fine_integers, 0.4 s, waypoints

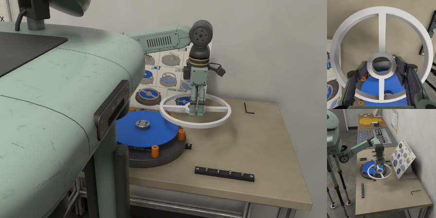R 597 -269 132, 1 -1 -100, -99 -17 -1, 71. Base. Camera -343 -310 589, 88 14 -45, 18 -98 4
59686,-26942,13153,23954,-20270,204,7074,0,0,0

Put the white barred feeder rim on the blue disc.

54940,-12306,13535,22448,-21927,-32,6500,-12,5,0
